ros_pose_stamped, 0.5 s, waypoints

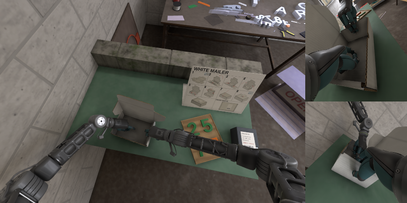R 358 -6 912, 14 29 -95, 41 85 33, 8, tips 16 38 122, 24 60 124, 7 61 124, -10 44 56. L 424 164 870, 0 -1 -100, -8 100 -1, 0, tips 33 -78 95, 28 -109 121, 5 -40 64, -10 -38 59. Base. Head -5 66. Camera 220 -6 1738, 41 -4 -91, -9 -100 0
right_pose: {position: {x: 0.3578, y: -0.0060, z: 0.9118}, orientation: {x: 0.218, y: 0.962, z: 0.160, w: 0.039}}
right_gripper: {position: 0.0078}
right_thumb: {thumb_x: 0.0155, thumb_y: 0.0376, thumb_z: 0.1216}
right_index: {index_x: 0.0237, index_y: 0.0601, index_z: 0.1244}
right_middle: {middle_x: 0.0067, middle_y: 0.0608, middle_z: 0.1241}
right_ring: {ring_x: -0.0103, ring_y: 0.0439, ring_z: 0.0557}
left_pose: {position: {x: 0.4237, y: 0.1635, z: 0.8703}, orientation: {x: 0.042, y: -0.999, z: 0.004, w: 0.000}}
left_gripper: {position: 0.0000}
left_thumb: {thumb_x: 0.0329, thumb_y: -0.0777, thumb_z: 0.0947}
left_index: {index_x: 0.0285, index_y: -0.1089, index_z: 0.1214}
left_middle: {middle_x: 0.0053, middle_y: -0.0397, middle_z: 0.0643}
left_ring: {ring_x: -0.0099, ring_y: -0.0378, ring_z: 0.0588}
base: {forward: 0.0000, left: 0.0000, turn_left: 0.000}
head: {pan: -0.088, tilt: 1.151}

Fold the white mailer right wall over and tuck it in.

right_pose: {position: {x: 0.3562, y: -0.0054, z: 0.8889}, orientation: {x: 0.220, y: 0.965, z: 0.137, w: 0.030}}
right_gripper: {position: 0.0005}
right_thumb: {thumb_x: 0.0162, thumb_y: 0.0453, thumb_z: 0.1200}
right_index: {index_x: 0.0226, index_y: 0.0543, index_z: 0.1229}
right_middle: {middle_x: 0.0059, middle_y: 0.0563, middle_z: 0.1223}
right_ring: {ring_x: -0.0103, ring_y: 0.0436, ring_z: 0.0555}
left_pose: {position: {x: 0.4183, y: 0.1679, z: 0.8584}, orientation: {x: 0.041, y: -0.999, z: -0.025, w: 0.000}}
left_thumb: {thumb_x: 0.0327, thumb_y: -0.0783, thumb_z: 0.0942}
left_index: {index_x: 0.0268, index_y: -0.1015, index_z: 0.1238}
left_middle: {middle_x: 0.0053, middle_y: -0.0398, middle_z: 0.0642}
left_ring: {ring_x: -0.0100, ring_y: -0.0378, ring_z: 0.0591}
